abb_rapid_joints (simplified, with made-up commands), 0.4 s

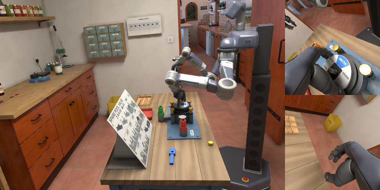R joints -30 42 1 95 -35 -112 39, 516 -70 170, 0 0 -100, 86 -51 0, 35, tips 15 22 124, 24 72 126, 6 72 125, -9 40 66, -22 39 60. L joints 91 69 -80 89 106 -101 -89, 338 388 114, 0 0 -100, 1 100 0, 93, tips 14 7 124, 24 -101 125, 6 -101 125, -10 -43 56, -22 -41 51. Torso joints 567. Base. Camera -44 1603 659, 45 -83 -34, -89 -44 -10
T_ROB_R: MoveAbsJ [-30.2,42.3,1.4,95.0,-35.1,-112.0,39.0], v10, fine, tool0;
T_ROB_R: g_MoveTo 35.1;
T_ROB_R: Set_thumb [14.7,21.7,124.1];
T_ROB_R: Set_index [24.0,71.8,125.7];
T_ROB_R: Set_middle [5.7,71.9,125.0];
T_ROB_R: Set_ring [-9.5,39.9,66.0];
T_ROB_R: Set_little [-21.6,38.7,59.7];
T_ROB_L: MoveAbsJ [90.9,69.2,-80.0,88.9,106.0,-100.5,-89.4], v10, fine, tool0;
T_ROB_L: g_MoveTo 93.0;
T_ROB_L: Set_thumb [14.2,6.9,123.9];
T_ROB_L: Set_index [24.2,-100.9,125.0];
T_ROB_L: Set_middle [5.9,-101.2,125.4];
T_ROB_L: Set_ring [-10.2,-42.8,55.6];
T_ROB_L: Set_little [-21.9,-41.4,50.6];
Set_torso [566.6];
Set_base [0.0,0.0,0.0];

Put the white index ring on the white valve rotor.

T_ROB_R: g_MoveTo 34.6;
T_ROB_R: Set_thumb [14.8,21.7,124.1];
T_ROB_R: Set_index [23.9,71.7,125.7];
T_ROB_R: Set_middle [5.8,72.0,124.9];
T_ROB_R: Set_little [-21.4,38.7,59.9];
T_ROB_L: MoveAbsJ [90.9,68.3,-80.6,88.4,104.9,-100.1,-90.3], v30, fine, tool0;
T_ROB_L: g_MoveTo 78.0;
T_ROB_L: Set_thumb [15.6,-14.1,126.8];
T_ROB_L: Set_index [23.2,-89.7,127.1];
T_ROB_L: Set_middle [6.1,-93.5,126.5];
T_ROB_L: Set_ring [-10.3,-43.0,55.2];
T_ROB_L: Set_little [-21.4,-41.4,50.6];
